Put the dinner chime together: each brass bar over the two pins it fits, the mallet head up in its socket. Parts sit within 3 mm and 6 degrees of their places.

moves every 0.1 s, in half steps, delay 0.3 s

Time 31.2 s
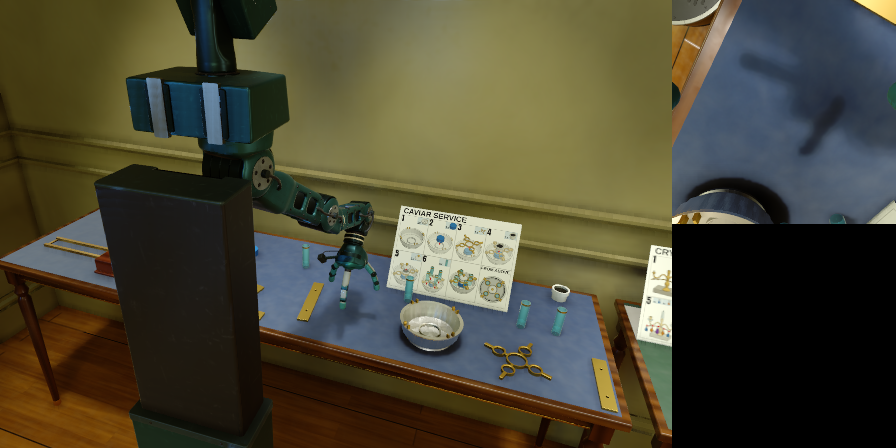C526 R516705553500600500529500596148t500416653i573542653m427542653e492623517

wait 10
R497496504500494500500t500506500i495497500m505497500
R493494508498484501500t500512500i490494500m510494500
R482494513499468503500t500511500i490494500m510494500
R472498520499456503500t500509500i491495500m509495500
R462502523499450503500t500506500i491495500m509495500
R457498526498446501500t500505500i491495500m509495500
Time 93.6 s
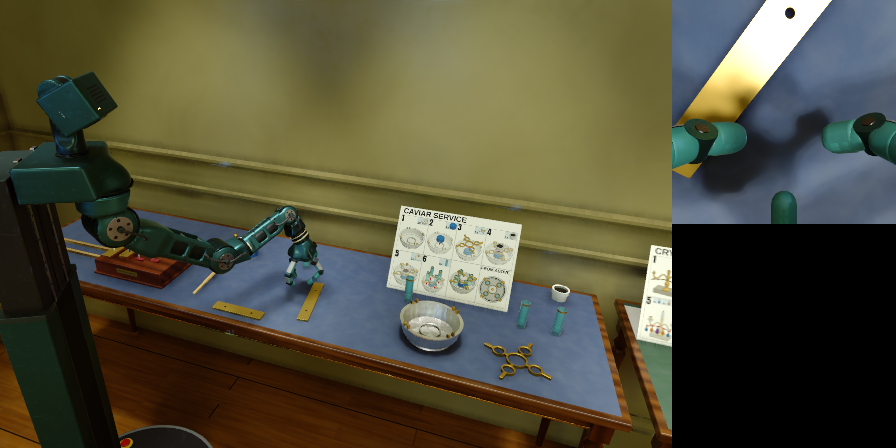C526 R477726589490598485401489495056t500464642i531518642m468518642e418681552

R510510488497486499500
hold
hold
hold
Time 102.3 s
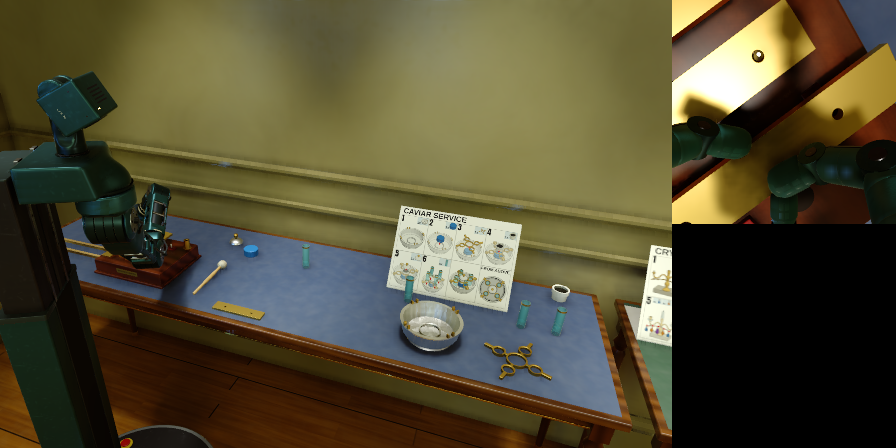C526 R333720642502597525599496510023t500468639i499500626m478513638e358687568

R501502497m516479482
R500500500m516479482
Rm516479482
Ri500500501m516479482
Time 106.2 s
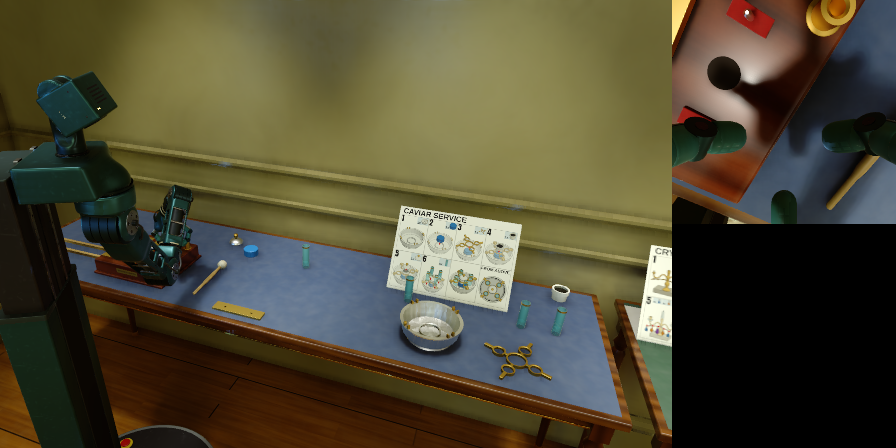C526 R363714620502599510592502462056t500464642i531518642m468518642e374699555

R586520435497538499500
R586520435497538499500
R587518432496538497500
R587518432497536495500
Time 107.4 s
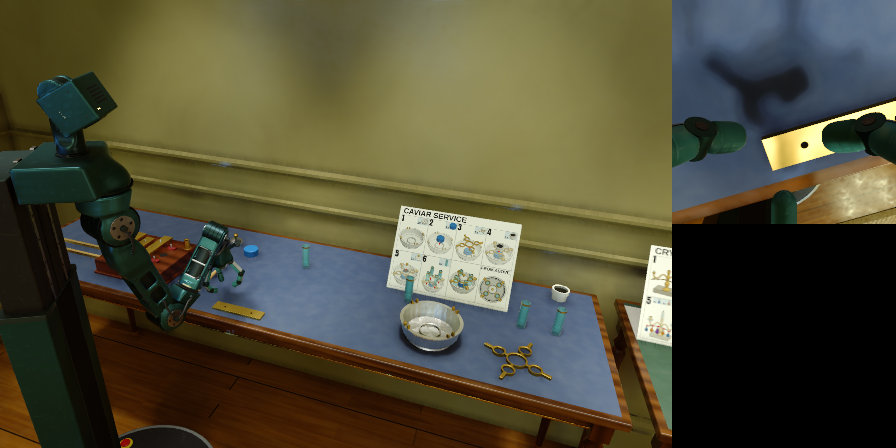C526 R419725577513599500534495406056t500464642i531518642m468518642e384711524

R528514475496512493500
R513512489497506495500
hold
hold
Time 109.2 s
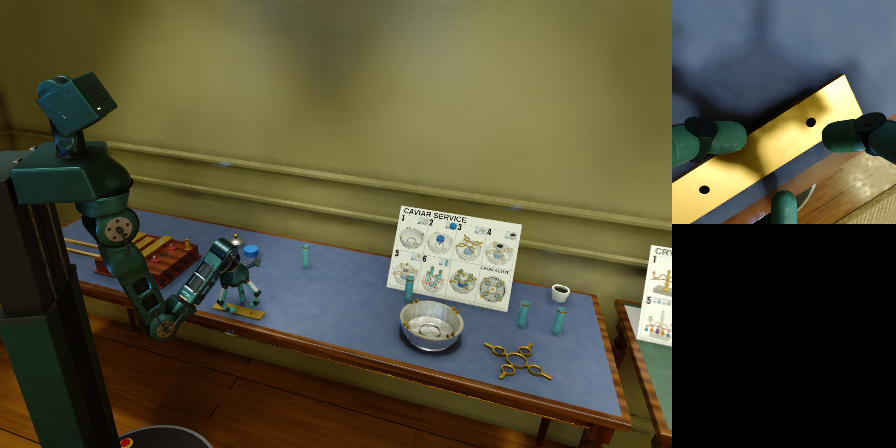C526 R430736568520598493518490402056t500464642i531518642m468518642e380713518

R497516499t500511495i490494495m510494495
Ri490494498m510494498
R498506501t500500502i491495500m498501501
Rt500496503i497498498m505497497
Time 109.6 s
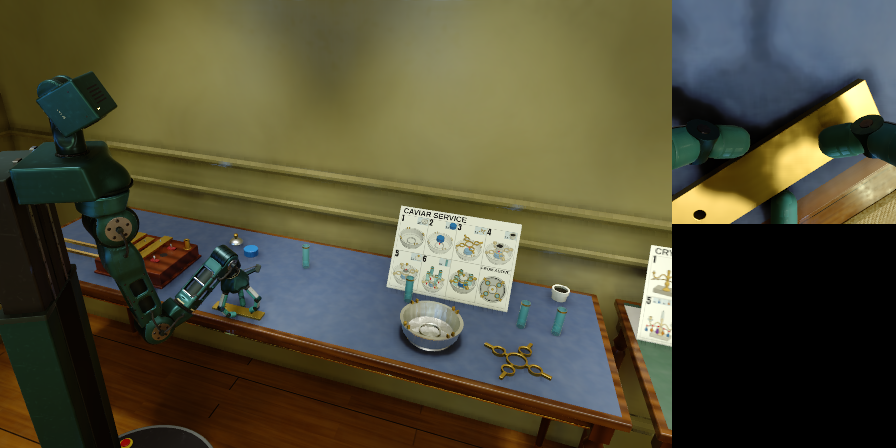C526 R429740568520598494518490402041t500472637i524514637m474515637e378713516

Rt500504499i492495493m513492491
Rt500511496i486492487m521488486
Rt500513494i486492488m522487484
Rt500514493i487492492m527484482
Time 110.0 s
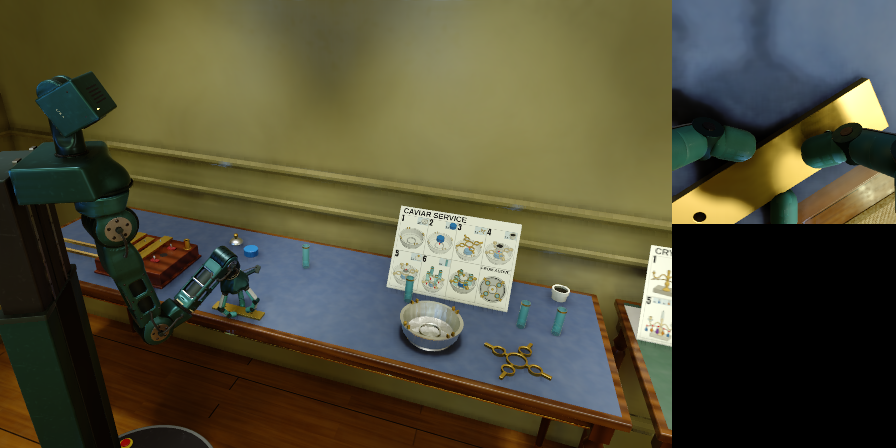C526 R429740568520598494518490402035t500471638i516509633m474515637e378713516

Rt500517489i494496499m527484483
R500506500498500501500i497498503
R500506500i500500503
hold
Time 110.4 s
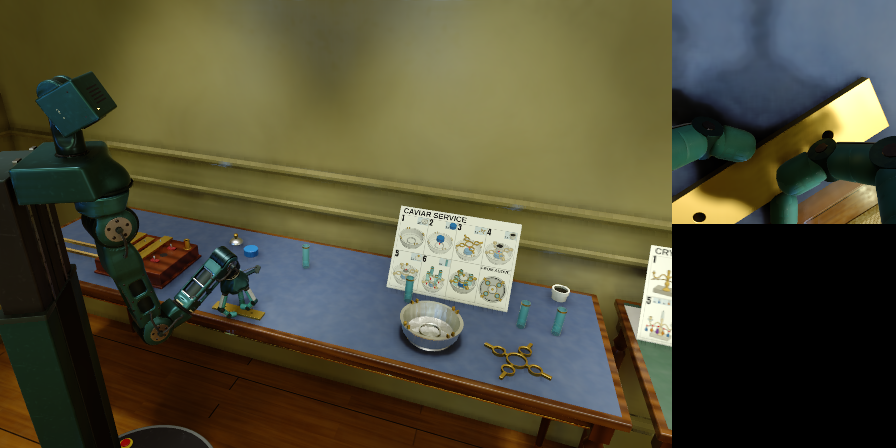C526 R429740568520598494518491402024t500471638i502501624m474515637e378713516

Ri500500499
hold
R500502500
R500498500
R500492500
R498484501
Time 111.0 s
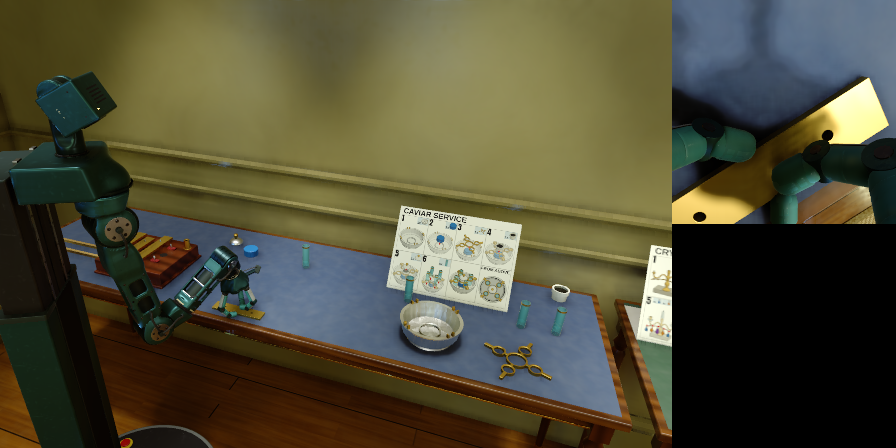C526 R429740568519598494517490402024t500471638i501501625m474515638e378713516

R494470505501496502500
R485460514502490504500
R465454533504480507500
R444456550504472512500
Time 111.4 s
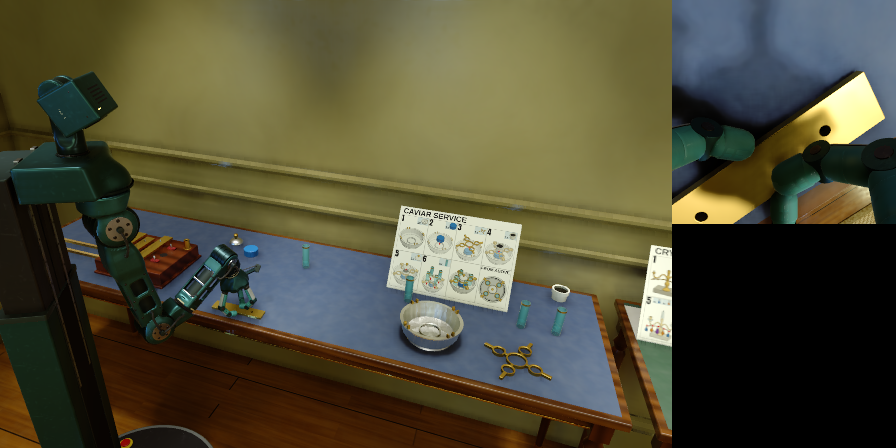C526 R428737569519598494519490402023t500470638i501501625m476514639e379713517

R429460564504468513500
R421464570504464512500
R418468574505462511500t500518487m525484480
R417470575504460509500m525484480
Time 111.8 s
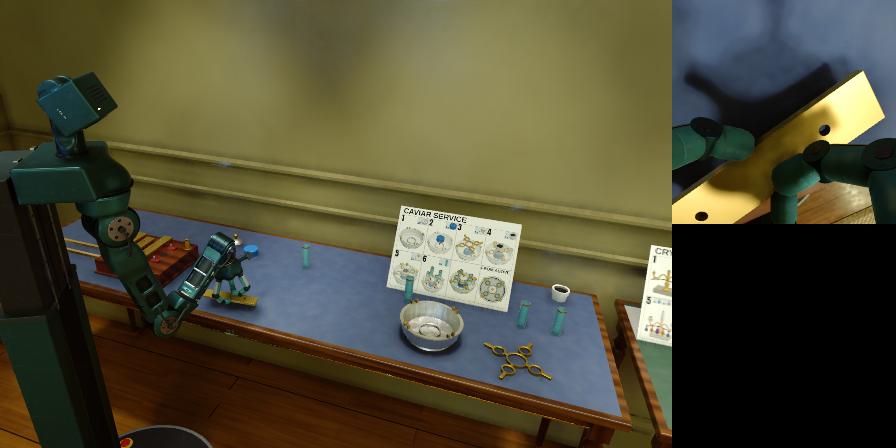C526 R418729578513599499536494407023t500470638i501501625m476514639e382712523

R414470574504460507500m524484480
R414470574505460506500i500500501m524484481
R416472573507460505500t500518488m524484481
R417472570506460504500m524484480
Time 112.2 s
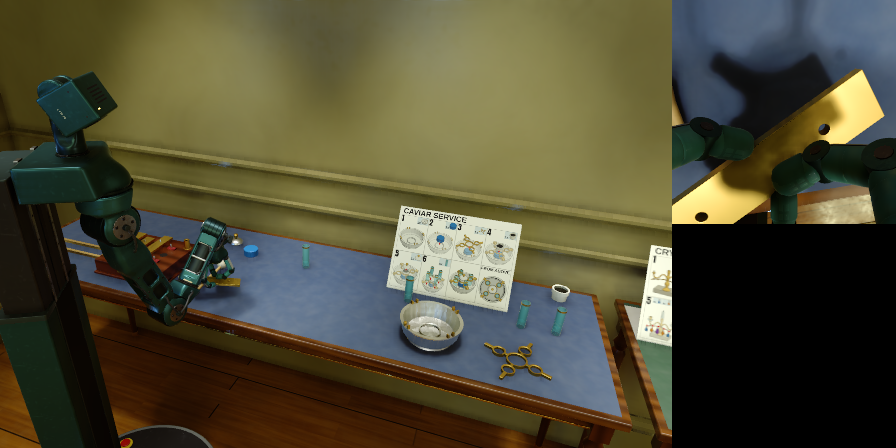C526 R401724593508600504561498421023t500470638i501501625m476514639e383709534

R417470568505460502500m524484480
R419470567507460501500i500500499m524484480
R422472563508462498500m524484480
R423474561508462498500m524484480
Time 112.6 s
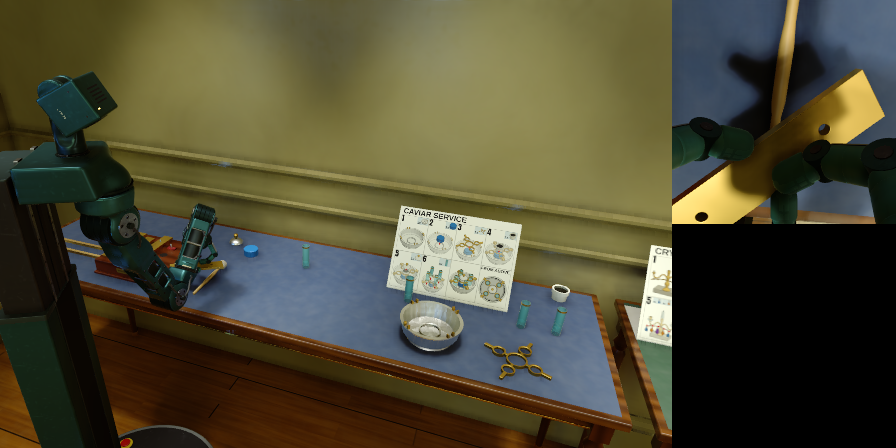C526 R382717610504599509583502444023t500470638i502501626m476514639e380704545

R426474557507460496500m524483480
R429476555507460496500i500500501m524483480
R432478552507462496500m524483480
R435482548507462496500m524483480
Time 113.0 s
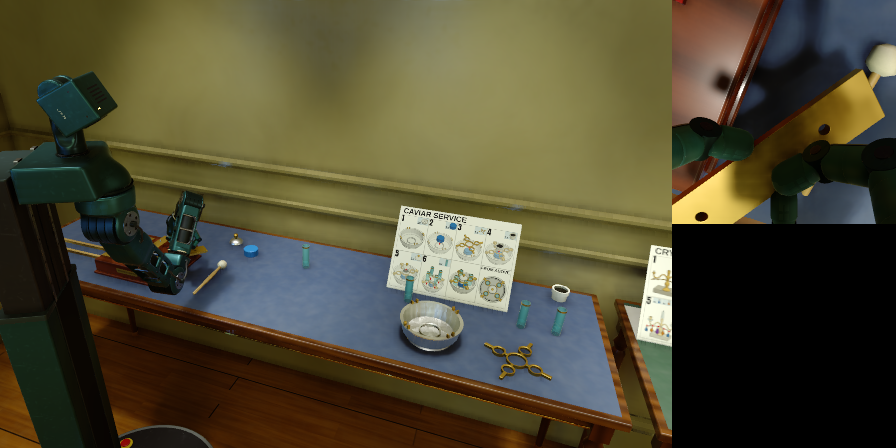C526 R368713621503599515594502466023t500470638i501501625m476514639e375698556

R439488544508462494500m524483480
R444494539506462495500i500500499m523483480
R451506531504464496500m523483480
R461518524503468496500m523483480
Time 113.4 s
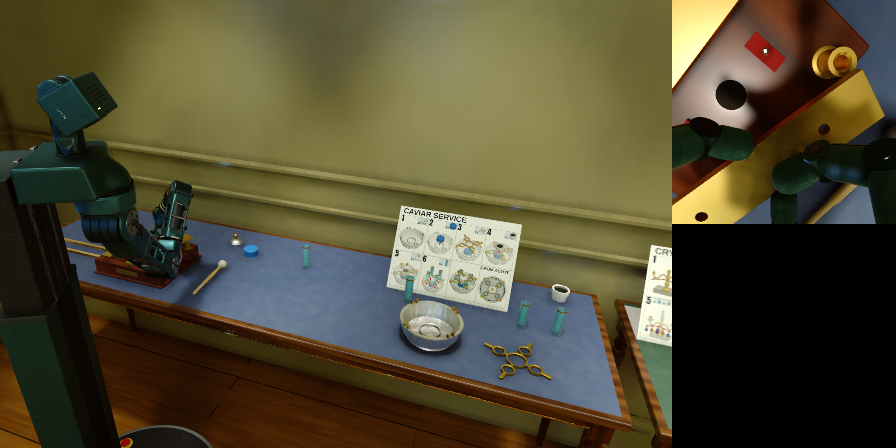C526 R352710633503598521600498496023t500470638i502501626m476514639e369691565

R478524513501478497500m523483480
R491520504501488497500i500500501m523482480
R500510500m523482480
R501502497m523482480
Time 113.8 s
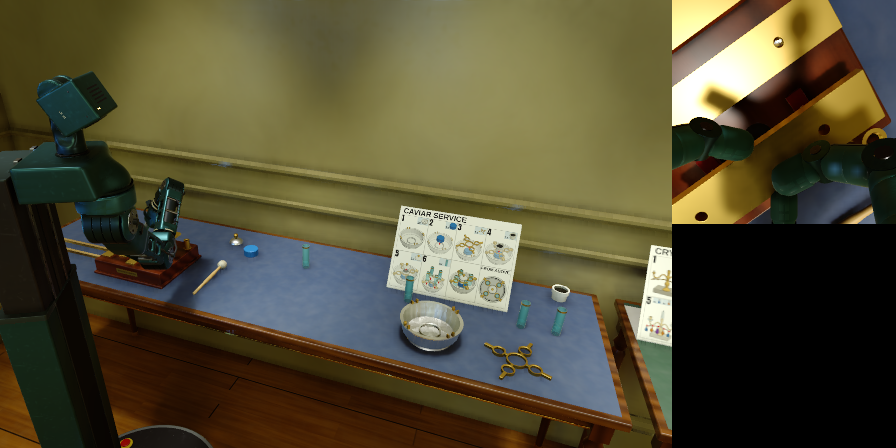C526 R345715638501597522599495516023t500470638i501501625m476514639e365687569

Rm523482480
Ri500500499m523482480
Rm523482480
Rm523482479
